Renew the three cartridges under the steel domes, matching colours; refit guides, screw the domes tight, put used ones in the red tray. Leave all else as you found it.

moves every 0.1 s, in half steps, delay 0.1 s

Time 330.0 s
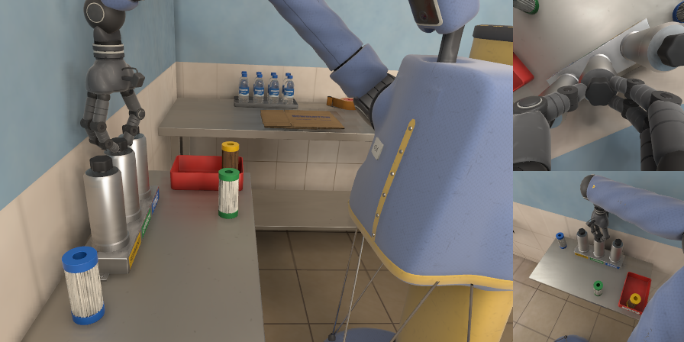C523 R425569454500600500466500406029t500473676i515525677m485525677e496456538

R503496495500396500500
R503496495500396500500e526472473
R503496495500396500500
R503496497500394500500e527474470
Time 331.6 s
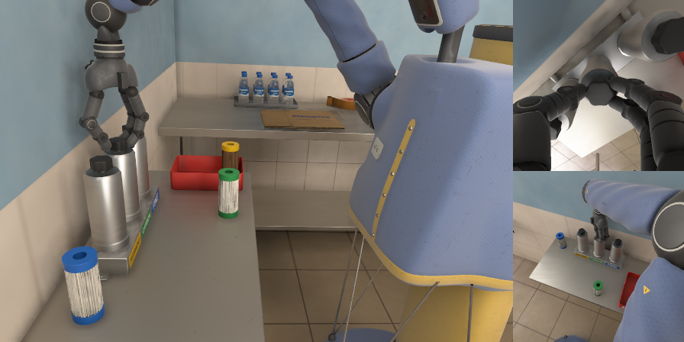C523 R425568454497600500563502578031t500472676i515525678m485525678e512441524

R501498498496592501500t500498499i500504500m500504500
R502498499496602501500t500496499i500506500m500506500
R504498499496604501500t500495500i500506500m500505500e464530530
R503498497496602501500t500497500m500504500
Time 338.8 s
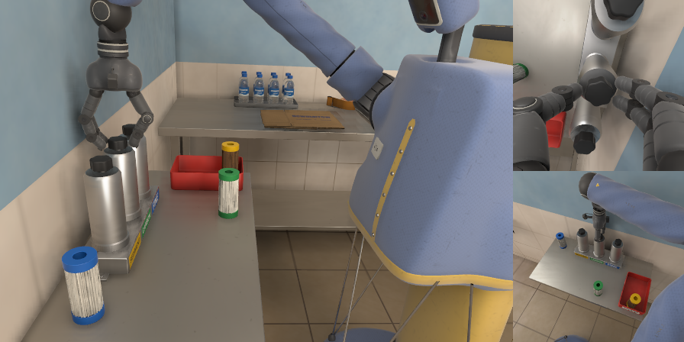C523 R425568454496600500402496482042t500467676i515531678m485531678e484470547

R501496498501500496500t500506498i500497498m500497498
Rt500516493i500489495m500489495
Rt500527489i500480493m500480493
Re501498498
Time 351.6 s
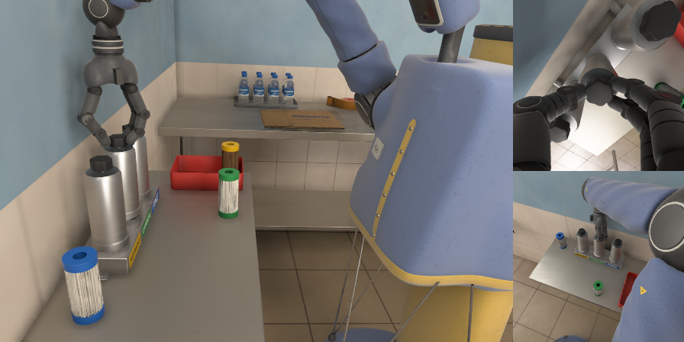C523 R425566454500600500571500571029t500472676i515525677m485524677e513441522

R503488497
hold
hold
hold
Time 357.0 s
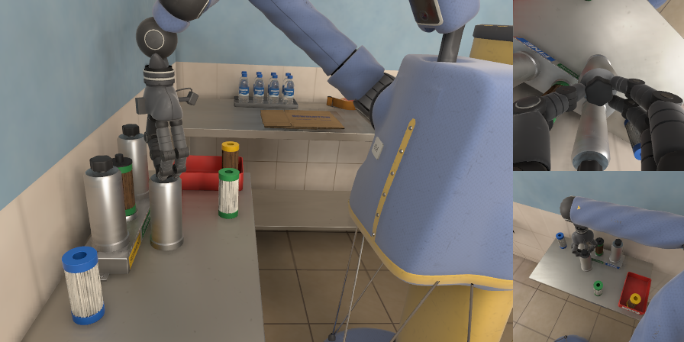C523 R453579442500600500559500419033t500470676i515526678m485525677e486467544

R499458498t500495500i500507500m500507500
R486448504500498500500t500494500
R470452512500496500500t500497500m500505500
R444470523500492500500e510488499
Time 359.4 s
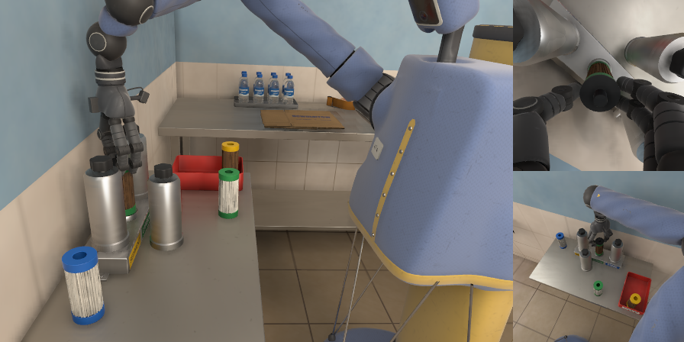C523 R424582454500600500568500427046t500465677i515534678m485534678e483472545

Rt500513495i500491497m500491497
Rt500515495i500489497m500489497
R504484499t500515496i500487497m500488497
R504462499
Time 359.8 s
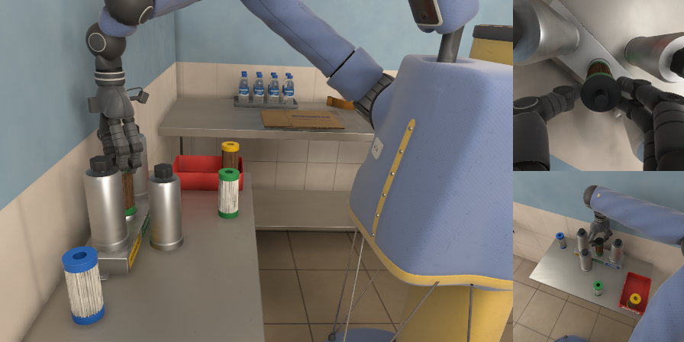C523 R424582454500600500568500427044t500467676i515534678m485533678e483472545

R514446507502502501500e521472501
R534444518502504501500e527468518
R554450533500508500500e531476548
R569462552500510500500e533484570
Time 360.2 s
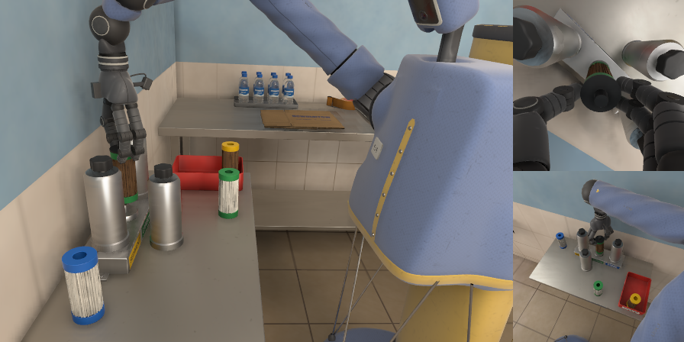C523 R427573456499600500567501426044t500467676i515534678m485533678e488466547

R575472565499512498500e534490582
R574480572499512498500e540486583
R569488575501510498500e557474576
R566492578501510498500e557480576
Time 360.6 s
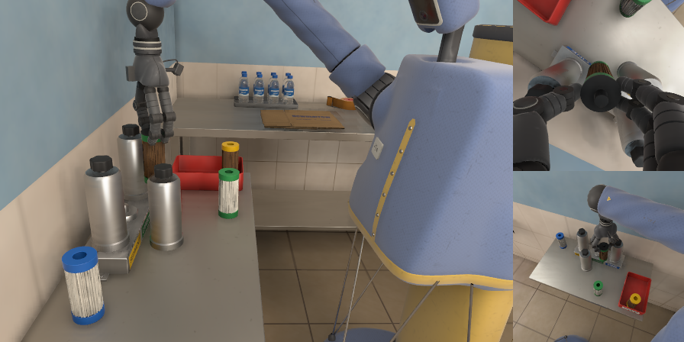C523 R444567472499600500560500420044t500467676i515534678m485533678e500460569

R561496583502512499500e547498585
R554502589502512499500e540512591
R548506591501510498500e540520591
R545510592501510498500e542524590
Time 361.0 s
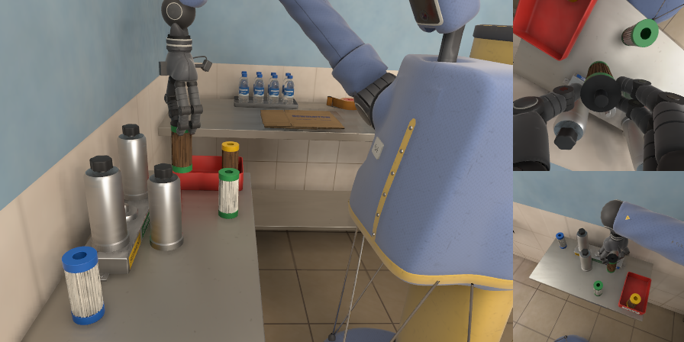C523 R457567491499600500553501415044t500467676i515534678m485533678e511461588

R537512596501512498500e542528588
R532516597501512498500e541534586
R525520595502510499500e543538584
R519524596502510499500e540544581
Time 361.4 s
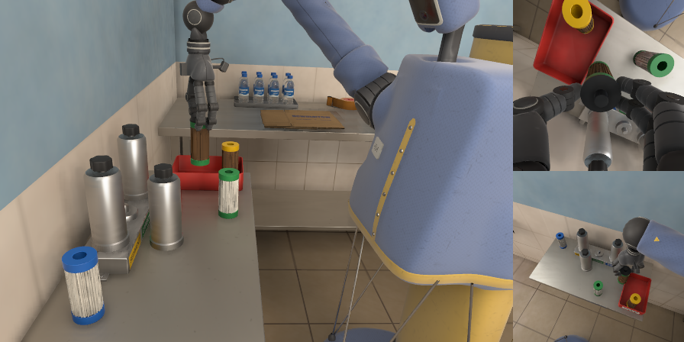C523 R464570509500600500546500411044t500467676i515534678m485533678e519466603

R512520586502510499500e535540569
R506518569502508499500e526534553
R503510543502504499500
R502502516
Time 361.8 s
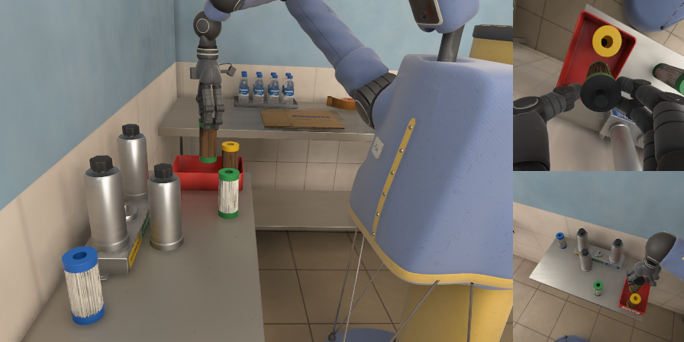C523 R467576528500600499540499408044t500467676i515534678m485533678e527475618

hold
hold
hold
R502514499
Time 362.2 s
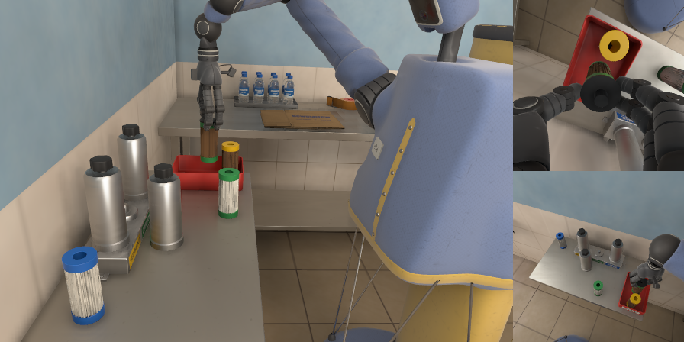C523 R467577530500600500540500408044t500467676i515534678m485533678e527476620

R502536499
R500554500e482526509
R502560499e481528507
R503550497e484528508
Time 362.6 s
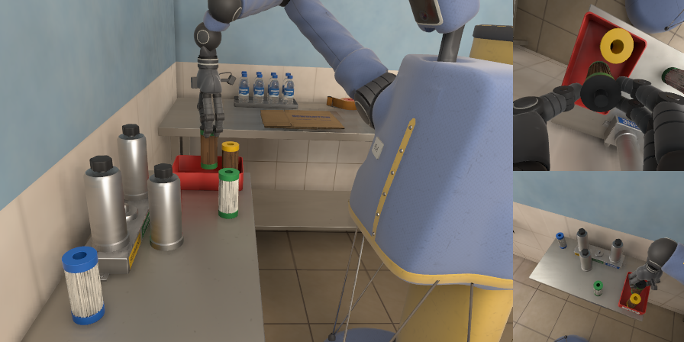C523 R466584531500600500540500408044t500467676i515534678m485533678e525479620

R503538497e486524508
R502522499
R502512499
hold
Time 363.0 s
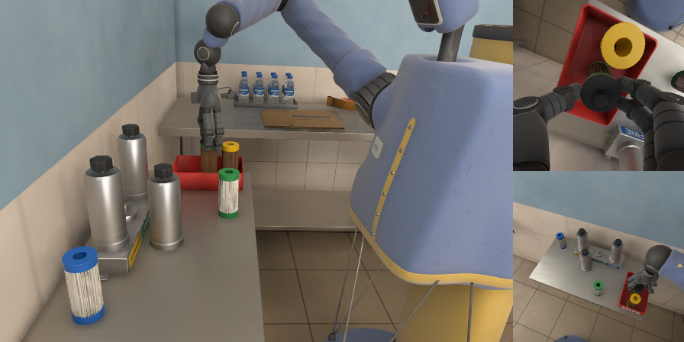C523 R466594531500600500540500408044t500467676i515534678m485533678e521482621

hold
hold
R501498498500506500500t500511497i500491498m500491498
R501498498500508500500t500504499i500497499m500497499
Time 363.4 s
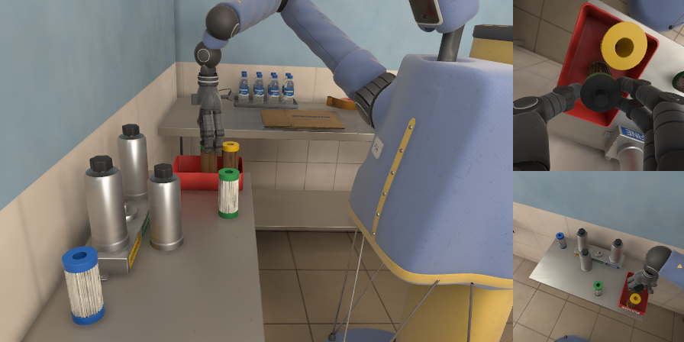C523 R466594531500600500540500408044t500467676i515534678m485533678e521483621

R501498498501506502500t500499500i500501500m500501500
R503494497t500498500i500502500m500502500
R504470499500500500500t500497500i500503500m500503500
R503446497t500496500i500504500m500504500e518482499
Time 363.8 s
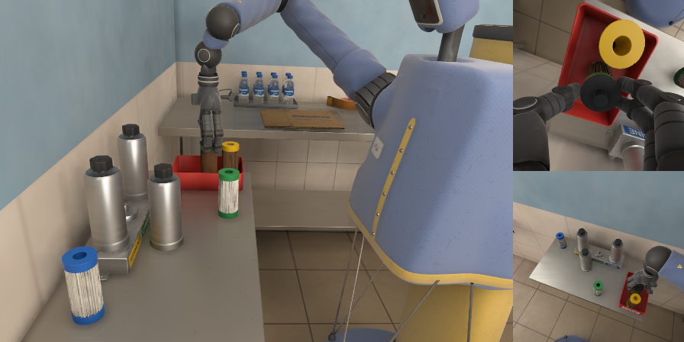C523 R466594530500600500535500407047t500465676i515535678m485534678e521483621

R507438486500496500500t500491500i500509500m500509500e516474490
R511446470502492499500i500506500e506472482
R522464443502488499500e489468466
R532482415500482500500e475466451
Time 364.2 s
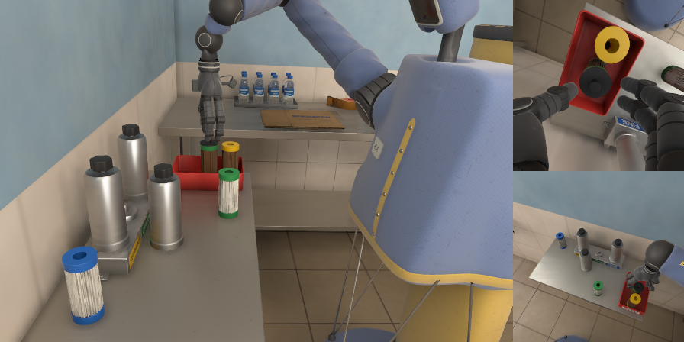C523 R467583528500600500538500408062t500457676i515542678m485541678e524477619

R536496402500480500500e466470443
R538504399500480500500e461476438
R540508399498480499500e459480436
R540510399498480499500e456482435
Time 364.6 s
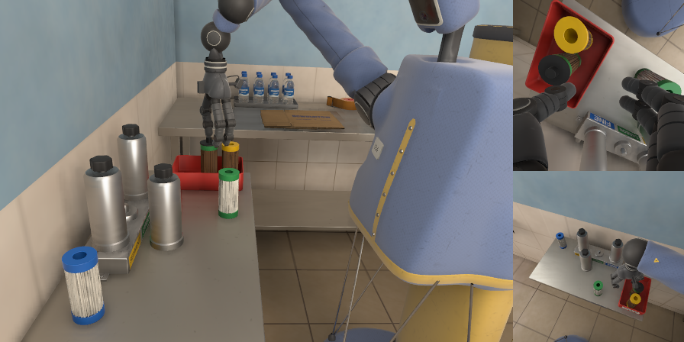C523 R474582508499600501551502414065t500455676i515543678m485543678e517469605

R540514401498478499500e455484429
R537514404498480499500e457488429
R532512417498484499500e463492439
R525510436498488501500e474498455
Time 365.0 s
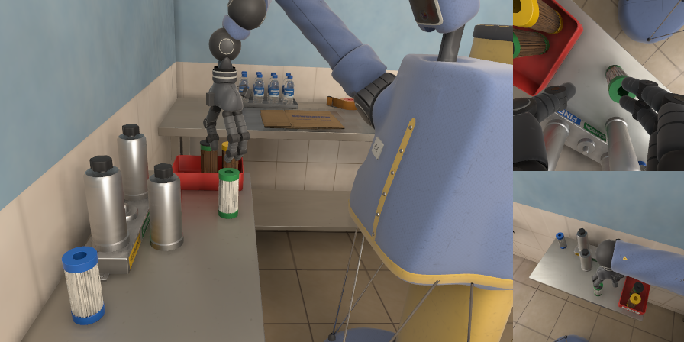C523 R482584487500600501563501423065t500455676i515543678m485543678e508463587

R516504465498492501500
R507500488
hold
hold
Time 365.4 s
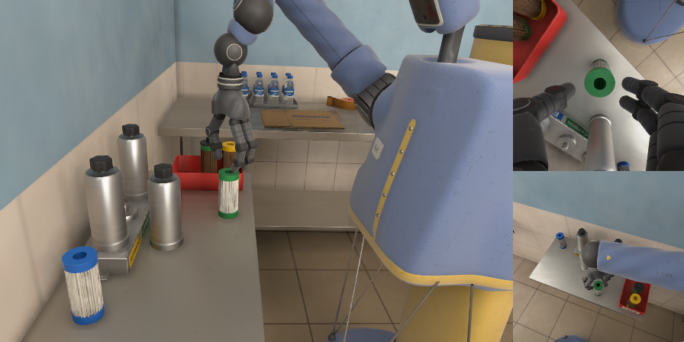C523 R485586478500600501568501427065t500455676i515543678m485543678e504462580

R502522499
R504544499
R502544499
R502528499498500501500t500504500i500496500m500496500e486516504
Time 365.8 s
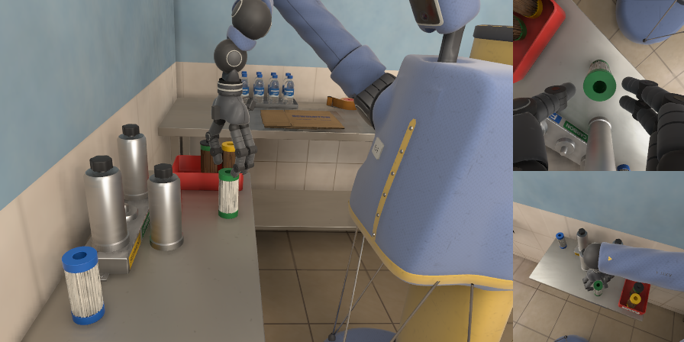C523 R486591478500600501568501427065t500455676i515543678m485543678e501465579

R504512499t500512500i500488500m500488500
Rt500512500
R501498498t500511500i500489500m500488500
Rt500503500i500498500m500498500
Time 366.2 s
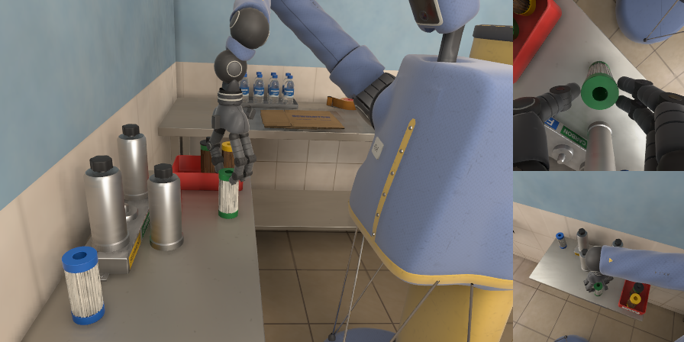C523 R486595479500600500568500427048t500464677i515534678m485535678e499467579

Rt500508498i500495499m500495499
Rt500514495i500491497m500491497
R502496499i500490497m500490497
R499480498t500515496i500488497m500488497
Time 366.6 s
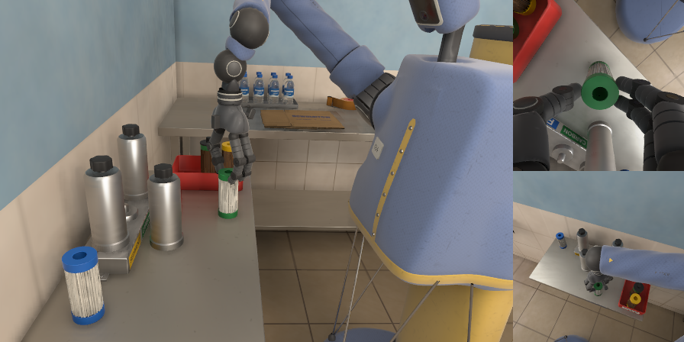C523 R485595479500600500568500427045t500466676i515533678m485534678e499467579

R492464494
R464454482
R437452471e499484473
R418456462e493484458
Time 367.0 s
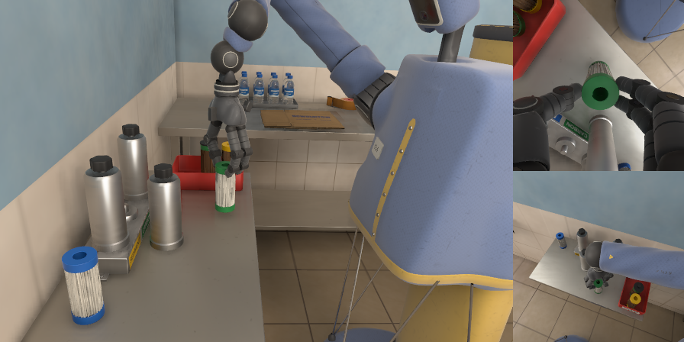C523 R480588476500600499568500427044t500467676i515533678m485533678e501464577

R411458459e487488452
R407462460e482494449
R407464460e481494445
R407466460501500502500e480496441
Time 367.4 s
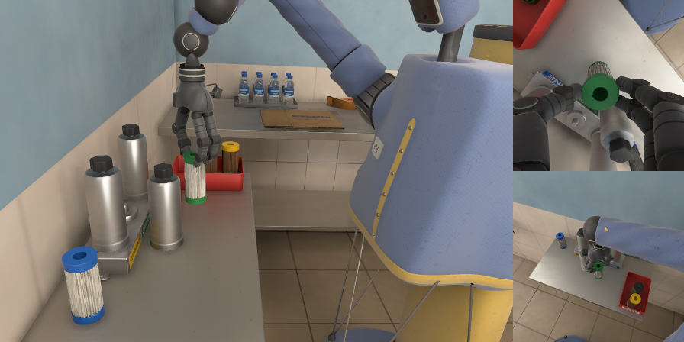C523 R462580469501600500568499427044t500467676i515533678m485533678e499462569

R406468458e479498437
R406474458e478500433
R406478458e476504430
R413490461e472510433
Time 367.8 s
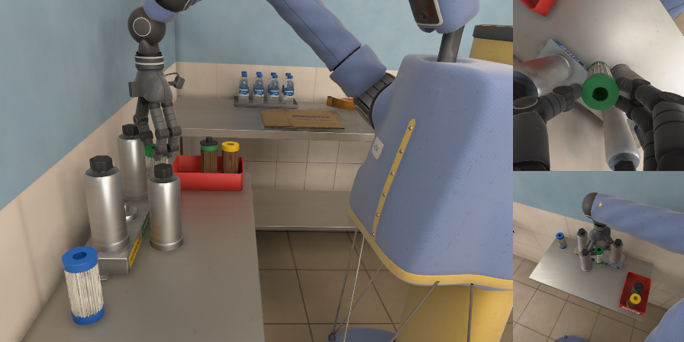C523 R438573459501600500568499427044t500467676i515533678m485533678e493461550

R425502468e472516439
R453516479e476520463
R481524490
R499514498
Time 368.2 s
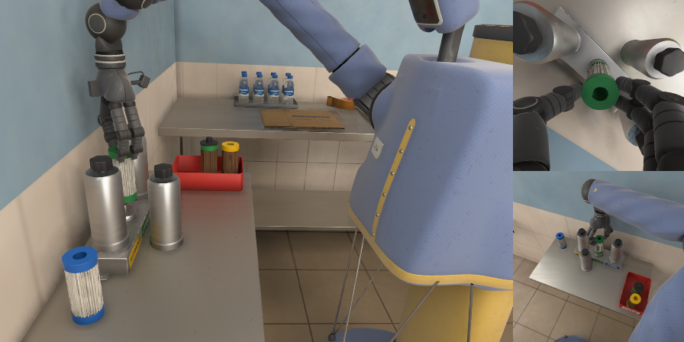C523 R425574454501600500568499427044t500467676i515533678m485533678e489463542

hold
hold
hold
R501500498
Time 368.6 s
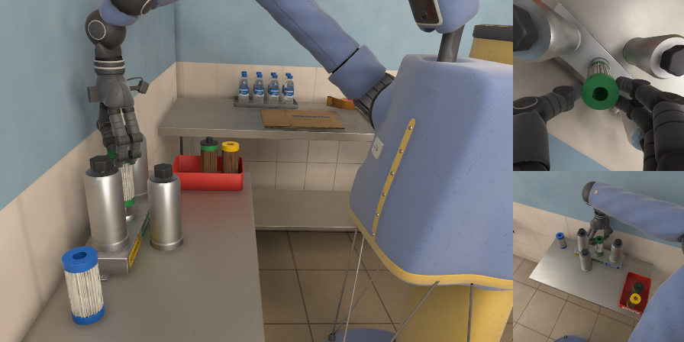C523 R424576454500600500568500427044t500467676i515533678m485533678e488464542

R501500498
R501502498
R503504497
R503508497
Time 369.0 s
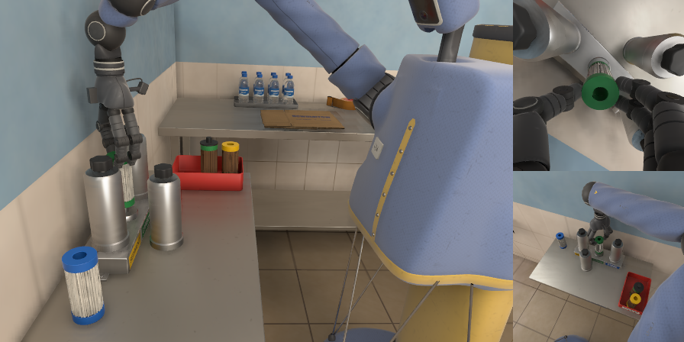C523 R424577454500600500568500427044t500467676i515533678m485533678e488464542

R502508499
R502508499
R503508497
R503508497
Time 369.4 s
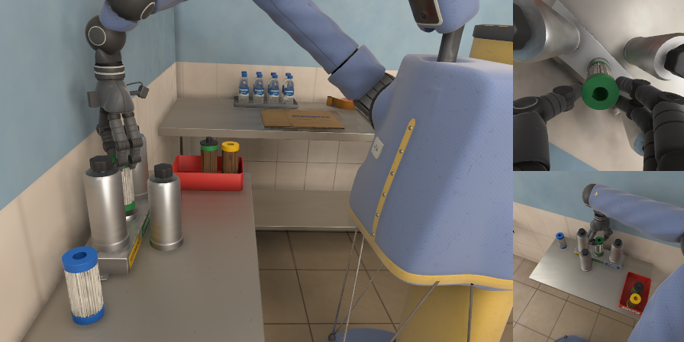C523 R424579454500600500568500427044t500467676i515533678m485533678e487466542

R501508498
R502508499
R502508499
hold
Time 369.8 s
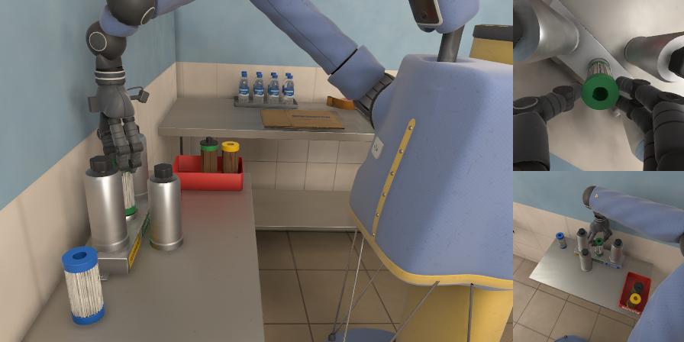C523 R424582454500600500568500427044t500467676i515533678m485533678e486467542

R503496497
hold
hold
hold
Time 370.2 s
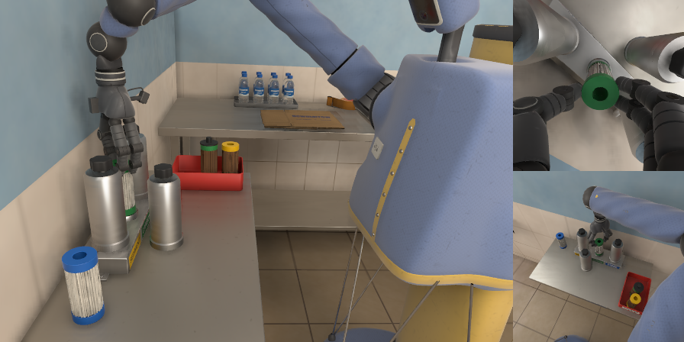C523 R424582454500600500568500427044t500466676i515533678m485533678e486467543

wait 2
R501498498500504500500t500510498i500492499m500492499
R501498498500508500500t500502500i500498500m500498500
Rt500499500i500501500m500501500
R502494499t500498500i500502500m500502500
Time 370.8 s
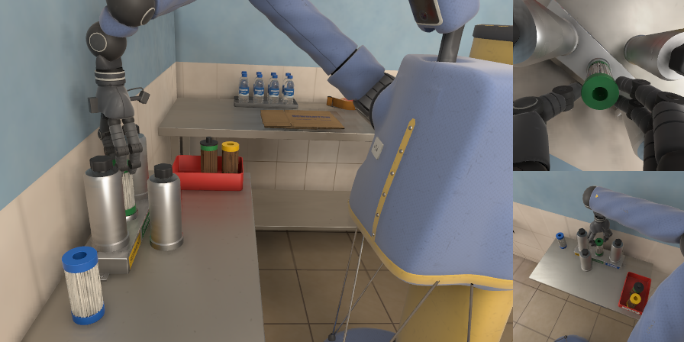C523 R424582454500600500566500424046t500465677i515533678m485534678e486467543

R504474499t500497500i500504500m500504500
R506450500t500503500i500498500m500498500
R526436512t500509498i500493499m500493499
R547436529t500515497i500488498m500488498
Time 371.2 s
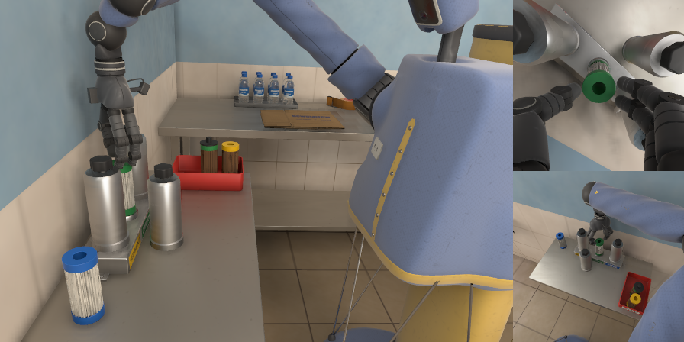C523 R425575454500600500565500424048t500465677i515535678m485535678e488465543

R564448547t500502500i500498500m500497500e542468557
R573464559t500502502i500497501m500496501e543474569
R574478570501498498500t500501502i500498501m500497501e540486581
R572488576i500496500e537496587
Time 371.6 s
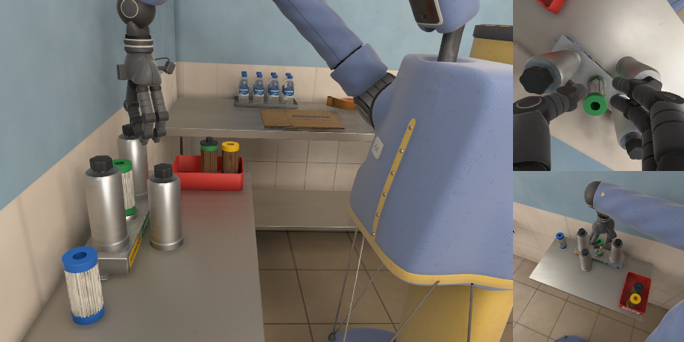C523 R439566465499600500566500425033t500472676i515528678m485528678e497458556

R566498580t500503500i500495500m500495500e538502589
R563502583t500506498i500496499m500496499e538508591
R558508588502498499500t500501500i500498500m500498500e538514591
R552514590e538518591
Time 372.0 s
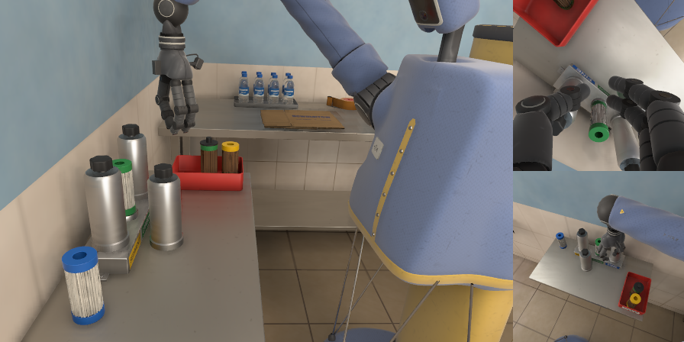C523 R453566483499600500567500425023t500478676i515523678m485523678e506458575

R545518592e538524589
R539522593e537528587
R533526595501498498500e539532585
R529528594e536538584
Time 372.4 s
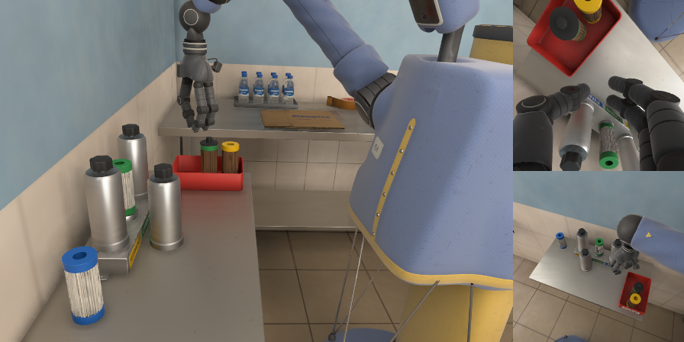C523 R462571504499600500567500426024t500476677i515523678m485523678e516462595

R523530595e536542582
R516532593e536544575
R508530577502498499500e528540559
R504522557e519532542
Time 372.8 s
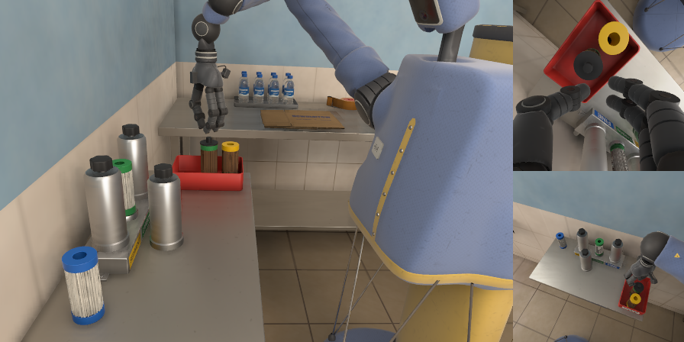C523 R466578525500600499568499427024t500476677i515523678m485523678e525471613

R501510529e508516523
hold
hold
hold
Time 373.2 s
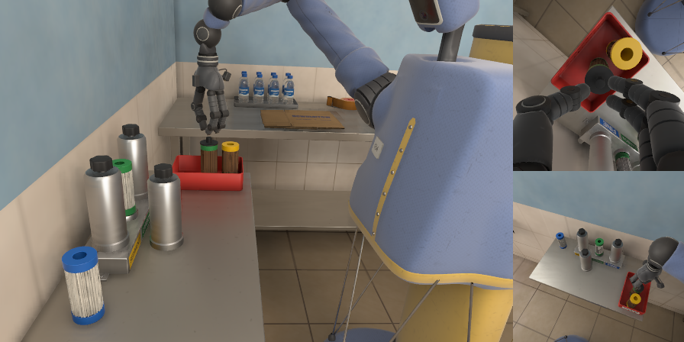C523 R466580530500600500568500427024t500476677i515523678m485523678e527475619

R501516502
R501534504
R501534502
R502520499t500504500i500496500m500496500
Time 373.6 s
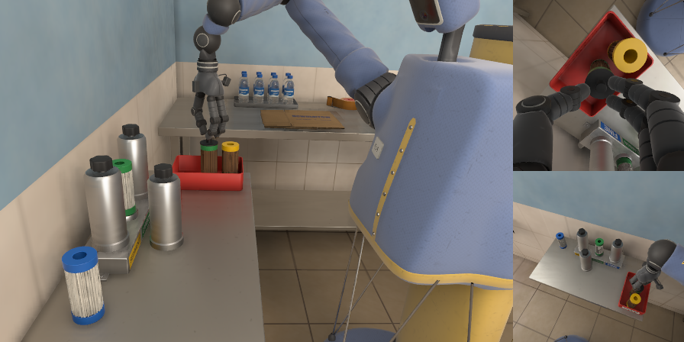C523 R466586531500600500568500427024t500476677i515523678m485523678e526477619

R503510497t500505500m500495500
Rt500505500i500496500m500495500
Rt500505500i500496500m500495500
Rt500505500i500496500m500495500
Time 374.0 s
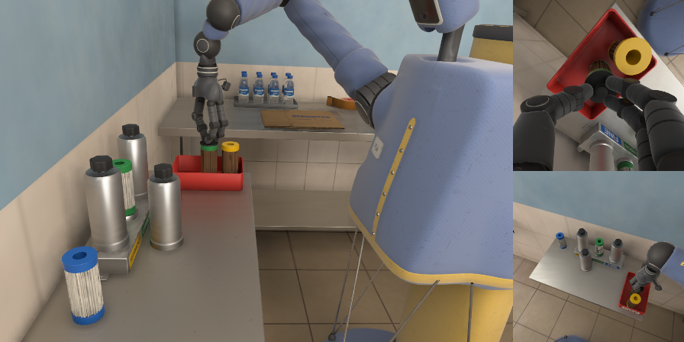C523 R466588531500600500568500427015t500481677i515519678m485518678e524478620

Rt500505500i500496500m500495500
Rt500505500i500495500m500495500
Rt500500499i500495500m500499500
Rt500502499i500499499m500498499
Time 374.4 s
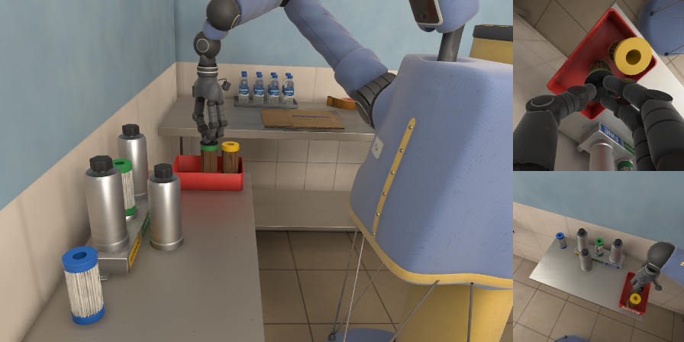C523 R466588531500600500568500427006t500486677i515515678m485514679e524478620

Rt500505498i500498499m500496498
Rt500507497m500496498
R501494498t500506498i500497499
R503478497
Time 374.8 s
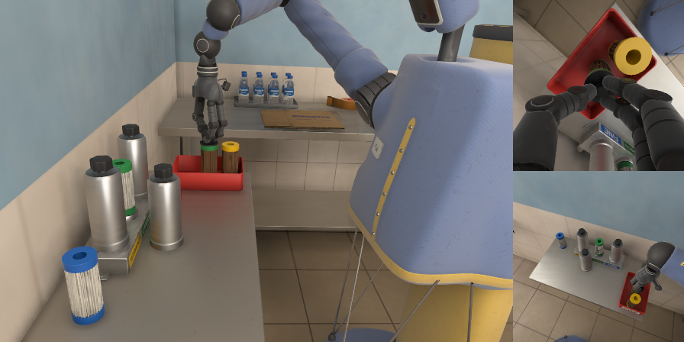C523 R466588531500600500568500427005t500486676i515515678m485513678e524478620

R502462493i500496498e514484496
R502458468t500505498m500496498e502472477
R500462438e483468457
R494468413m500496499e463464439
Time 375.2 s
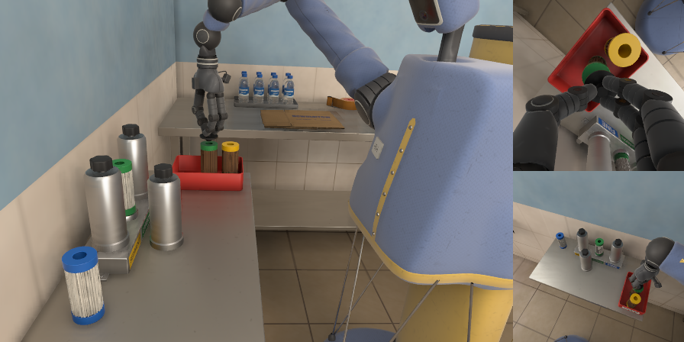C523 R466581526500600500568500427005t500486676i515515678m485513678e526474617

R486472398e454464425
R480476393t500506498e452468419
R474478393i500495498m500495498e452474418
R466478395t500507497m500494498e451480416
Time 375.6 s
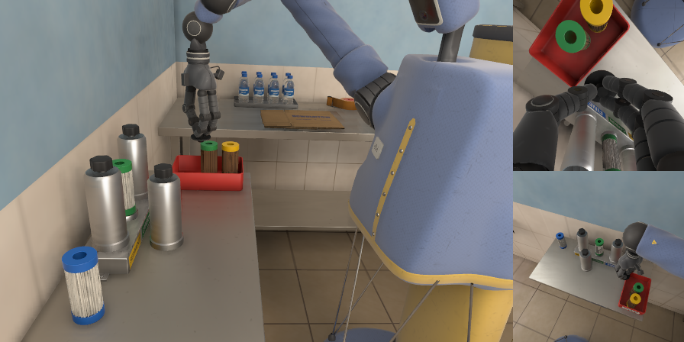C523 R462575505500600501568500427005t500487676i515515678m485513678e516465600

R459478397i500494498e453484413
R454482402e453488413
R446482405e454492413
R441484408e456496412
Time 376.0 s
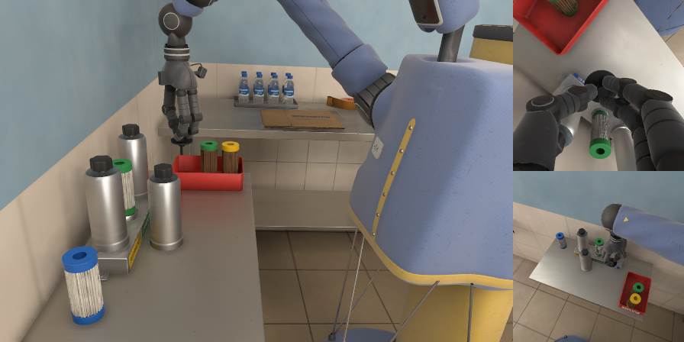C523 R452571483501600501568500427004t500487676i515515678m485513678e506460579

R436484411e460500411
R431488417e460504411
R426490422e462508411
R423496433e464514416
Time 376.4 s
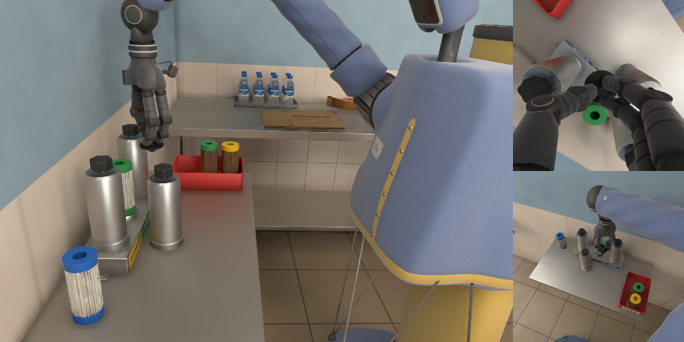C523 R437569464501600501568500427004t500487676i515515678m485513678e497459558

R428502444e469518428
R454512467
R482514488
R498510501
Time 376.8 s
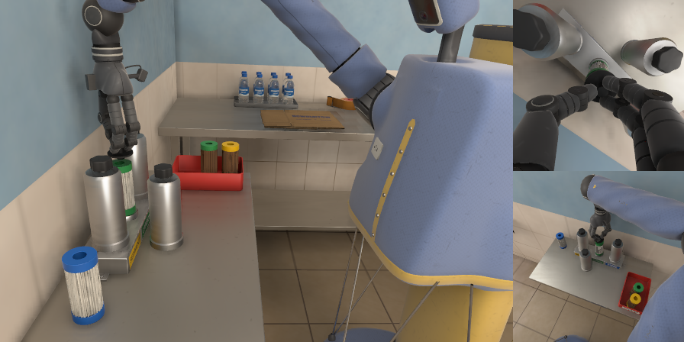C523 R424571454501600501568500427004t500487676i515515678m485513678e490462541

hold
hold
hold
R501498498
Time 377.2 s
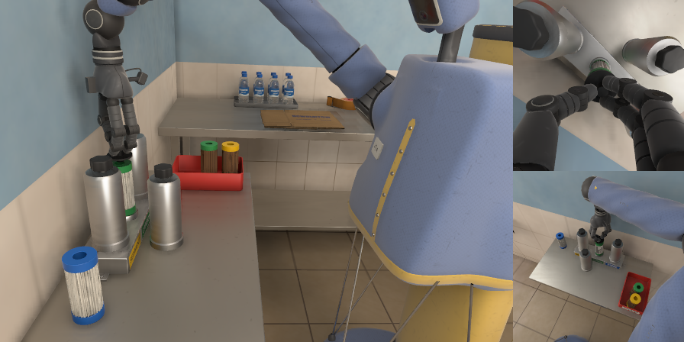C523 R424572454500600500568500427004t500487676i515515678m485513678e490462542

R499500498
R499502498
R501506498
R503508497
